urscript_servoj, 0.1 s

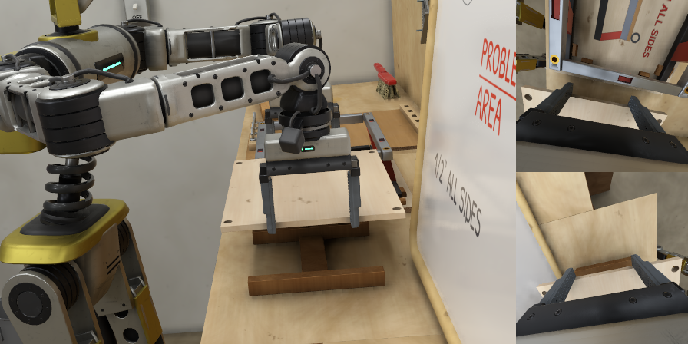R joints 91 49 -86 84 89 -95 -66, 508 -288 128, 0 -2 -100, -98 -20 0, 102. L joints 87 23 -82 96 88 -99 -6, 436 59 127, -1 2 -100, 98 20 0, 101. Torso joints 479. Base. Camera 694 -1250 492, -25 93 -28, 97 23 -10
servoj([1.5795, 0.8505, -1.5059, 1.4671, 1.5484, -1.6547, -1.1582]) # right
rq_move(19) # right
servoj([1.5158, 0.4014, -1.4266, 1.6697, 1.5295, -1.7225, -0.1056]) # left
rq_move(21) # left
set_torso([0.479])
set_base([0.000, 0.000, 0.0000])

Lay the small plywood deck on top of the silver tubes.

servoj([1.5947, 0.7909, -1.5052, 1.5014, 1.5807, -1.6573, -1.0667]) # right
servoj([1.5171, 0.4966, -1.4022, 1.7405, 1.5454, -1.7206, -0.1271]) # left
set_torso([0.484])
set_base([0.000, 0.000, 0.0003])
